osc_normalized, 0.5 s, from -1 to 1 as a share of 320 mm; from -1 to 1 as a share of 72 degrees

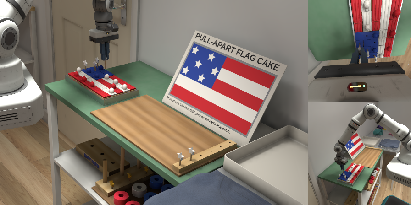R 529 334 101, 1 -4 -100, -97 -22 0, 6. Base. Camera -118 -1354 803, 42 79 -45, 89 -44 5

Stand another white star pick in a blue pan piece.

[0.001, 0.001, -0.050, 0.000, 0.000, 0.000, 1.00, 0.000, 0.000, 0.000]
